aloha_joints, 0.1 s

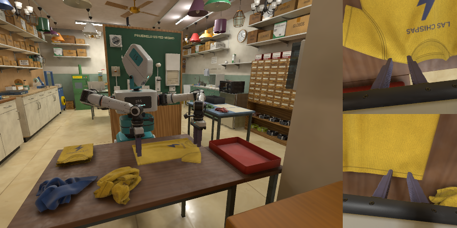R joints 108 19 -111 84 -71 77 -28, 501 -79 842, 0 0 -100, 100 -3 0, 40. L joints 106 50 -109 87 101 -84 -58, 516 310 843, 0 0 -100, -100 4 0, 40. Torso joints 252. Base. Camera 1429 -247 1306, -90 36 -24, 37 93 0
[1.850, 0.865, -1.902, 1.513, 1.757, -1.464, -1.004, 0.32, 1.885, 0.331, -1.944, 1.473, -1.246, 1.345, -0.487, 0.31, 0.252, 0.000, 0.000, 0.000]

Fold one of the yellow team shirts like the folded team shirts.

[1.834, 0.866, -1.904, 1.515, 1.748, -1.449, -1.002, 0.32, 1.872, 0.329, -1.950, 1.475, -1.257, 1.332, -0.484, 0.32, 0.252, 0.000, 0.000, 0.000]
